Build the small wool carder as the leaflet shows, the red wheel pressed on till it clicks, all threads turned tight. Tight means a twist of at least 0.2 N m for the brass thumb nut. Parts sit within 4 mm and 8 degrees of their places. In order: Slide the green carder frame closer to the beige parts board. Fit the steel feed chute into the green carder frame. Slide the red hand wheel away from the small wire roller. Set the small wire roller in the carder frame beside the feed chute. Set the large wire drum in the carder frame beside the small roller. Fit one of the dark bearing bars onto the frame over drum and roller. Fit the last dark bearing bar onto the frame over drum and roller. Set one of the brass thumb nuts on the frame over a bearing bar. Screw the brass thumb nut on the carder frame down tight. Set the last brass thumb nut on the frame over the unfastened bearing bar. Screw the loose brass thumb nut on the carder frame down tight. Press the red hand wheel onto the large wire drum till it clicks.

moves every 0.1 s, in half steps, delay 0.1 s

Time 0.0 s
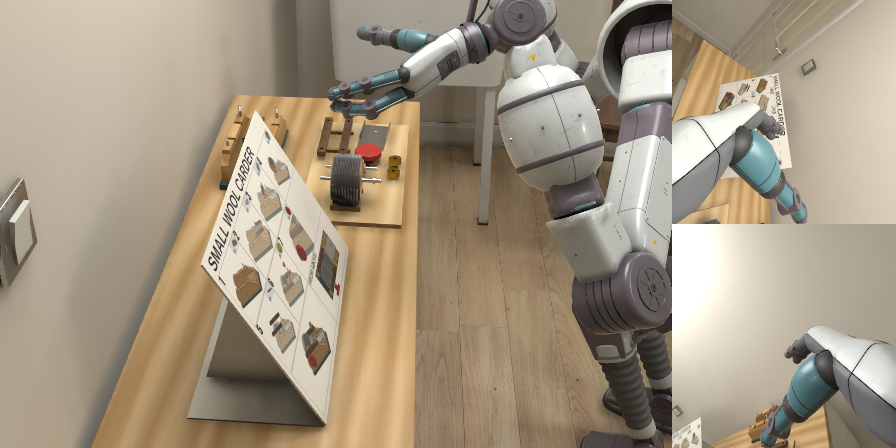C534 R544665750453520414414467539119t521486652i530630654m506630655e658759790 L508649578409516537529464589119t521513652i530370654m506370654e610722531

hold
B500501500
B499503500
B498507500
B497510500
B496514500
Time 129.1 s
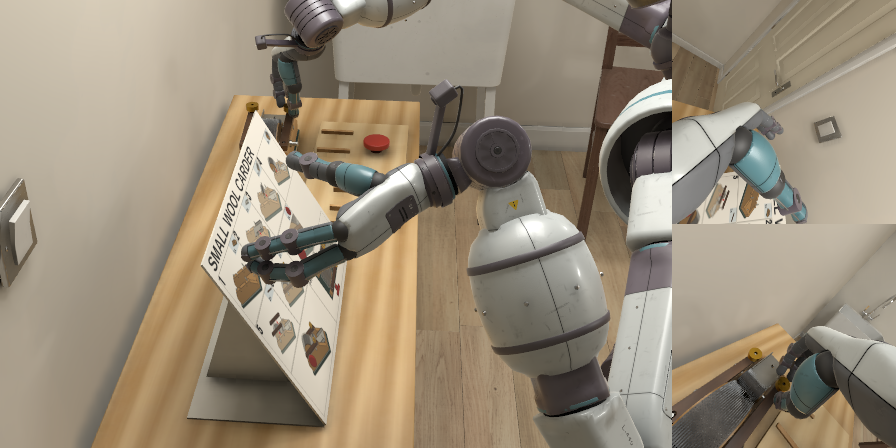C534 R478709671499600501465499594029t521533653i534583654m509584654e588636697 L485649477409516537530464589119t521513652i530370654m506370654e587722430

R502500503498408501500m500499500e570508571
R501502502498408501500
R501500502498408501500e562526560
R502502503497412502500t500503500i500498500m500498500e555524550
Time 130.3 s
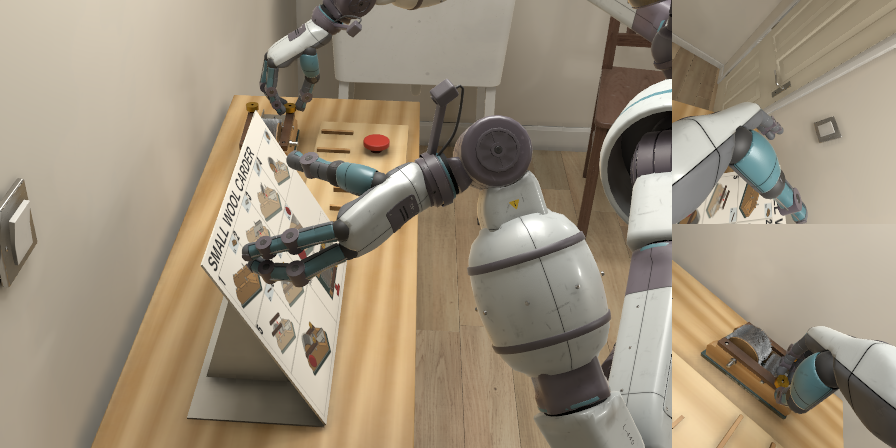C534 R479709672498600500400498491015t521542653i534580655m509575653e611645721 L485649477409516537530464589119t521514652i530370654m506370654e587722430

hold
Rt503523492i498485495
R500500500500516500500e498480494
R500500500500540500500m500492497
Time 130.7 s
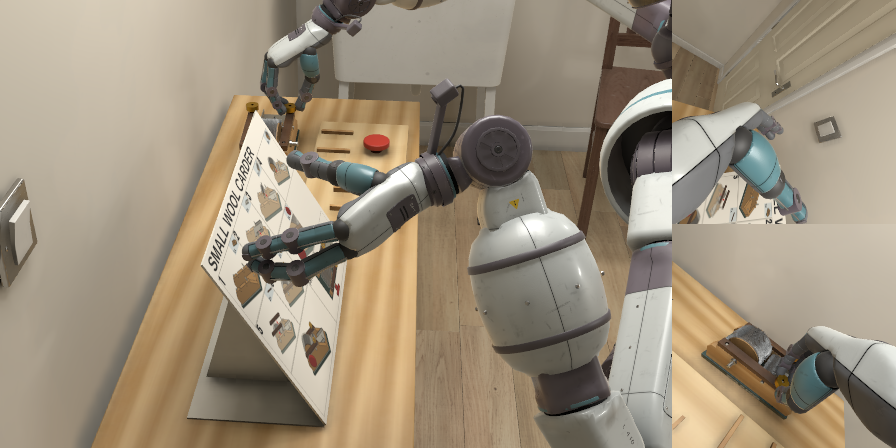C534 R479709672498600499400498493013t522543652i534579655m508573653e611645721 L485649477409516537530464589119t521513652i530370654m506370654e587722430

R501498497502556499500
R499500498502560499500
R499500498500562500500t506523491m500490495e470472470
R500498500500562500500t509525491i496486496m500488495
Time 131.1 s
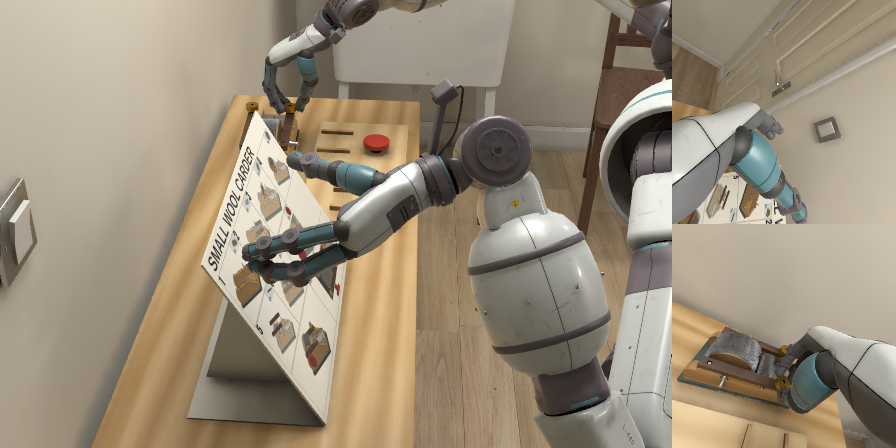C534 R479709672499600499405499532012t516543652i535577654m508575654e608639717 L485649477409516537529464589119t521514652i530370654m506370654e587722430

R498498497502562499500t510524491m500491496e461474459
R498498497502562499500t511522492m500496498
R497498495502546499500t511521493i497486495m500498499
Rt513519494i498487496
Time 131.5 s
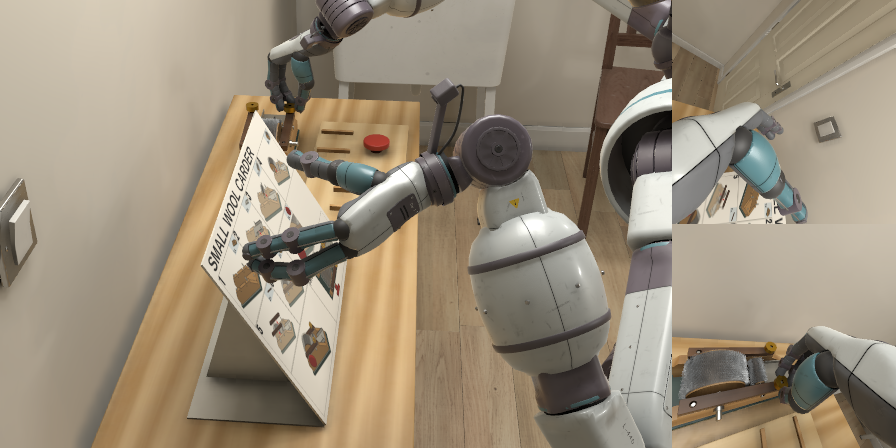C534 R479709672498600499428499570009t515544651i534578655m509570652e601634710 L485649477409516537529464589119t521514652i530370654m506370654e587722430

Rt514518494i498488496m500498499
Rt515517495i497489496
Rt514515496i497490497m500499500
R498498497500502500500t507507499i498495499
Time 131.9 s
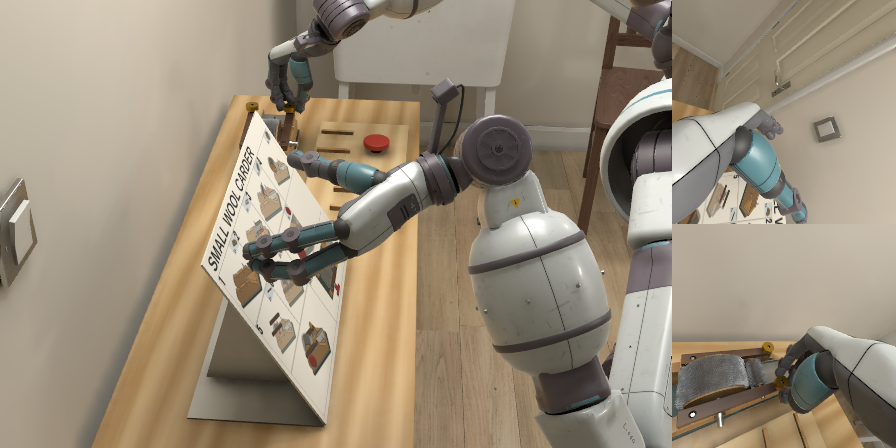C534 R479709672498600500431499573010t515544651i535577654m509571652e599634708 L485649477409516537530464589119t521514652i530370654m506370654e587722430

Rt500501500i501500500m500499500
Rt500500499m500500499
Rt501500500i500501500m500501500
Rt501499500m500502500
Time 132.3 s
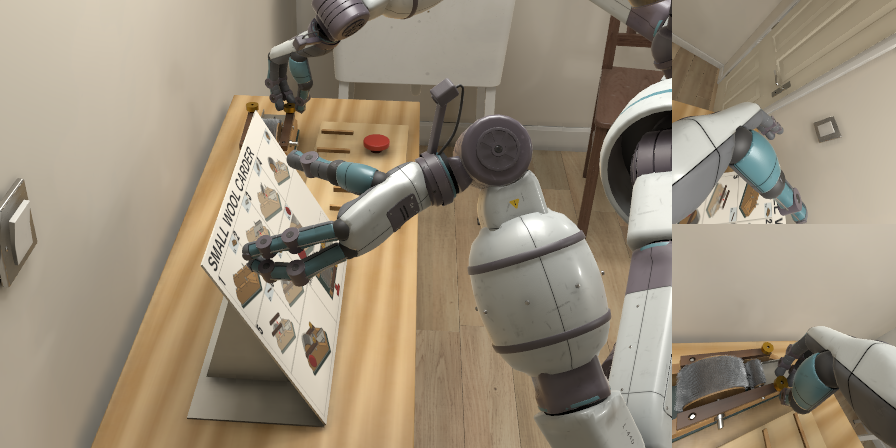C534 R479709672498600500432499574012t513542652i535578655m509572652e598634708 L485649477409516537530464589119t521514652i530370654m506370654e587722430

Ri500502500m500502500
Rt503494500i500506499m500506500
R499500498t506489500i499509499m500512501
Rt508488501i499506500m500514502
Rt505493501i499501501m500508502
